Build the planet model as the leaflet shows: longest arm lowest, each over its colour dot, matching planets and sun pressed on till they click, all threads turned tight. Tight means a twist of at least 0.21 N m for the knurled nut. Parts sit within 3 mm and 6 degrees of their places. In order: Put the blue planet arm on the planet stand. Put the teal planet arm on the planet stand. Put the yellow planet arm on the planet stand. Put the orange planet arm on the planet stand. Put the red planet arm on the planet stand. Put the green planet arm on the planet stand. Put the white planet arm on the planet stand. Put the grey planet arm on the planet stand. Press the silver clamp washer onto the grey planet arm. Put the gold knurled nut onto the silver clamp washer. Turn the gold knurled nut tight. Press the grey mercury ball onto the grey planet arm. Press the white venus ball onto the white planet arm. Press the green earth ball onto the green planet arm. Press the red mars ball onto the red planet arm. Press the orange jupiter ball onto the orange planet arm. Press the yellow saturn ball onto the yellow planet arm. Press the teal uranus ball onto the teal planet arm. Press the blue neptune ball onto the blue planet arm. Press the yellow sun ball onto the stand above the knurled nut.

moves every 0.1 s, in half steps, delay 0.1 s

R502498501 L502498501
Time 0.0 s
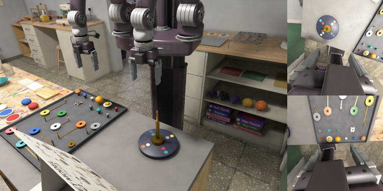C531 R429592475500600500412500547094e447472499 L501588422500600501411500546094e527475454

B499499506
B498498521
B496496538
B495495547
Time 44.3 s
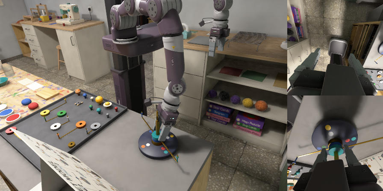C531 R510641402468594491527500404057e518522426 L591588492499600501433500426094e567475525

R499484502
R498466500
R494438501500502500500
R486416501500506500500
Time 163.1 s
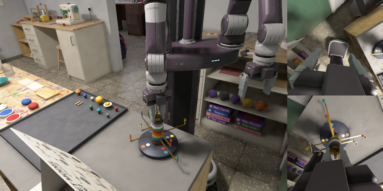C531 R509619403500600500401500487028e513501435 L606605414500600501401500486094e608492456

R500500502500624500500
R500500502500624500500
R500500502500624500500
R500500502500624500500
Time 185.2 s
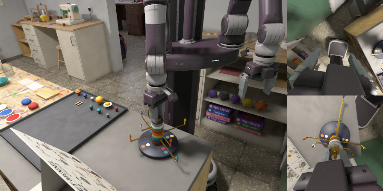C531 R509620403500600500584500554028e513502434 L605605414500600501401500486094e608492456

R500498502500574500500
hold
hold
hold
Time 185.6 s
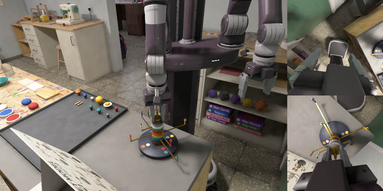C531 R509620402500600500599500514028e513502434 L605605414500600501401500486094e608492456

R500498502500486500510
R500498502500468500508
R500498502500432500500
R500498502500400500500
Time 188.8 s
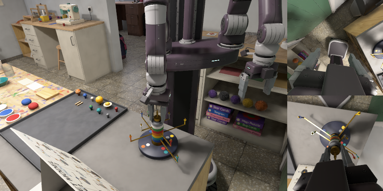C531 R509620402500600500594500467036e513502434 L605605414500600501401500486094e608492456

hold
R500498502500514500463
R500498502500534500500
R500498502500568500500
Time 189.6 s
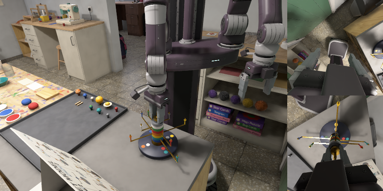C531 R509621403500600500544500410029e513502434 L605605414500600501401500486094e608492456

R502498501500622500500
R502498501500620500500
R502498500500620500500
R502498500500622500500
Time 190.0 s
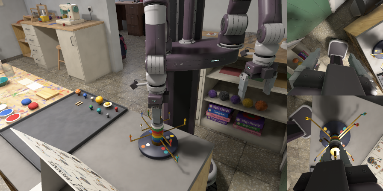C531 R509621403500600500459500409029e513502434 L605605414500600501401500486094e608492456

R502498500500622500500
R502498500500620500500
R502498500500620500500
R500498500500622500500
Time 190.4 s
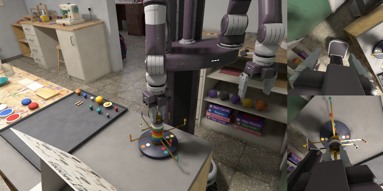C531 R509621403500600500404500473029e513502434 L605605414500600501401500486094e608492456

R500498500498622500500
R500498500498622500500
R500498500500622500500
R500498500500622500500
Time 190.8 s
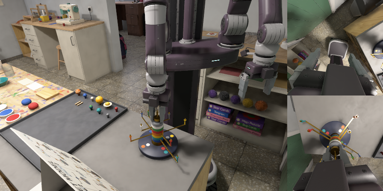C531 R509621403500600500417500556029e513502434 L606605414500600501401500486094e608492456

R500498500500614500500
R500498500500582500500
R500498500500546500500
R500498500500524500500
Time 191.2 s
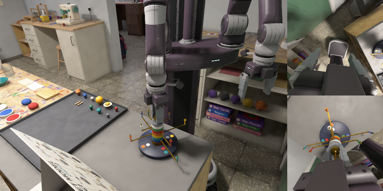C531 R509621403500600500471500596029e513502434 L605605414500600501401500486094e608492456

R500498500500520502500
R500498500500520502500
R500498500500522500500
R500498500500522500500
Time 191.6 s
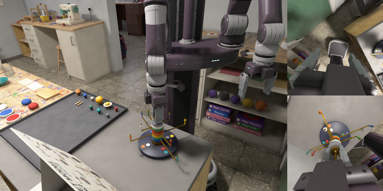C531 R509621403500600500485500599029e513502434 L605605414500600501401500486094e608492456

R500498500500520500500
R500498500500520500500
R500498500500520500500
R500498500500520500500
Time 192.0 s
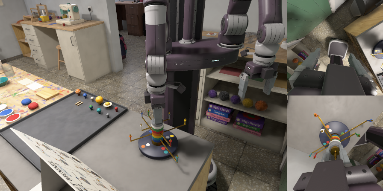C531 R509621403500600500499500600029e513502434 L605605414500600501401500486094e608492456

R500498500500524500500
R500498500500536500500
R500498500500548500500
R500498500498542500500
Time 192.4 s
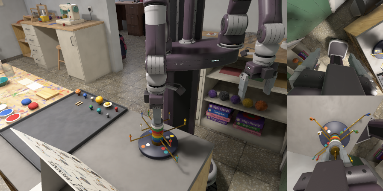C531 R509621403500600501520499598029e513502434 L605605414500600501401500486094e608492456

R500498500498530500500
R500498500500522500500
R500498500500520500500
R502498500498518500500
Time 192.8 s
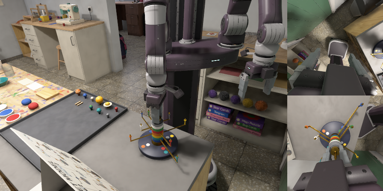C531 R509621403500600501541499591028e513502434 L605605414500600501401500486094e608492456

R502498500498520500500
R500498500500532500500
R500498500500548500500
R500498502500496500500
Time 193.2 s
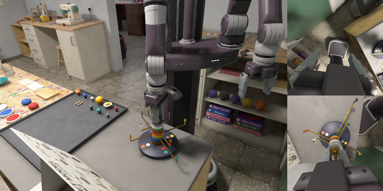C531 R509621403500600501557500582028e513502434 L605605414500600501401500486094e608492456

hold
hold
hold
hold
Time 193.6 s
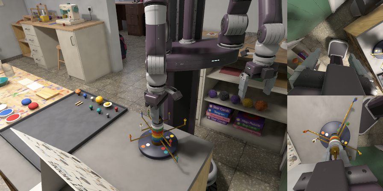C531 R509621403500600500552500585027e513502434 L605605414500600501401500486094e608492456

R500498502500500500513
hold
hold
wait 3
R500486502
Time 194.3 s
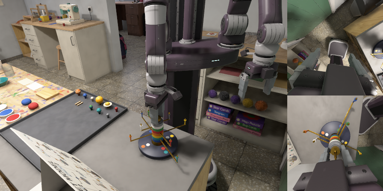C531 R509621403500600500552500585040e513502434 L605605414500600501401500486094e608492456

R499472504
R487466513
R473470525
R447480545500498500500
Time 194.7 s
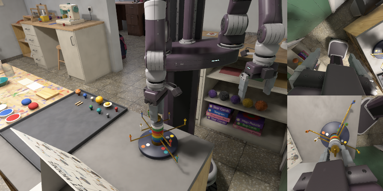C531 R508616404500600500552500586040e512498439 L606605414500600501401500486094e608492456

R425492565
R409498578500498500500
R402500584500498502500
R399500587500496502500
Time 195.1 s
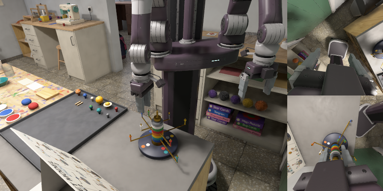C531 R492614417501600500551500586040e501495447 L605605414500600501401500486094e608492456

R399504589
R399518589502496501500
R401536587
R408558581501498504500
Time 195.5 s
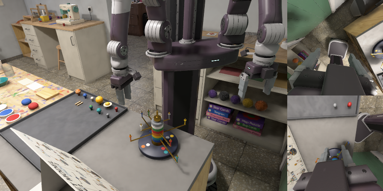C531 R471617435502600499548500588040e486497455 L605605414500600501401500486094e608492456

R415576577501498504500
R420582572
R427582566503498503500
R446562551
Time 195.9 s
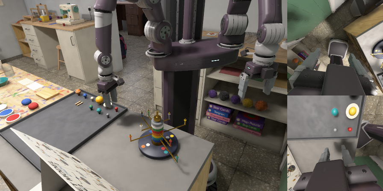C531 R453632450501600499547500588040e468511460 L605605414500600501401500486094e608492456

R465540535501498504500
R484518518
R496506507
hold
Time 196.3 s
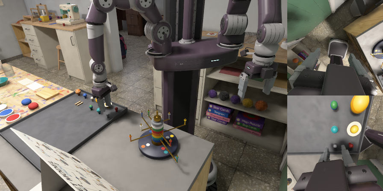C531 R446640455500600500546500589040e463516462 L605605414500600501401500486094e608492456

hold
R504514499500500500490
R505530497
R507540496
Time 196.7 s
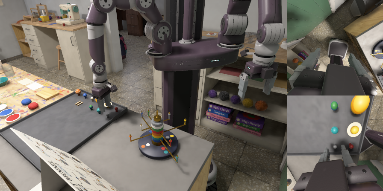C531 R447642455500600500546500589030e462519461 L605605414500600501401500486094e608492456

R505540495
R503532497
R502520501
hold
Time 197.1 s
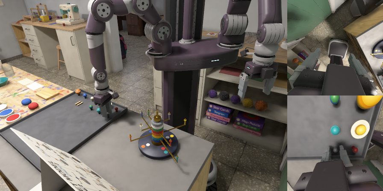C531 R447650454500600500546500589030e459525459 L605605414500600501401500486094e608492456

hold
R502498501
hold
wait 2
R500498502500500500470
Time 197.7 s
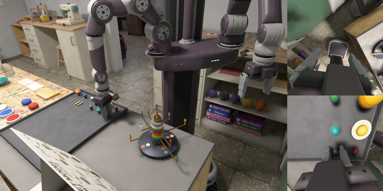C531 R447651454500600500546500589030e459526459 L605605414500600501401500486094e608492456

hold
hold
hold
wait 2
R502484501
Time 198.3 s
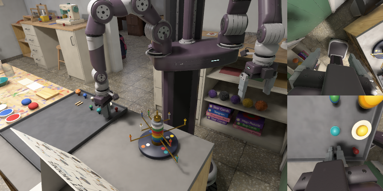C531 R447651454500600500546500589014e459526459 L605605414500600501401500486094e608492456

R502466500
R507436496
R517410492
R538394477
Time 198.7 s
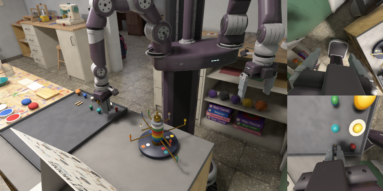C531 R449639453499600500546500589014e465514460 L605605414500600501401500486094e608492456

R561390461
R581396450
R592406444
R602424437
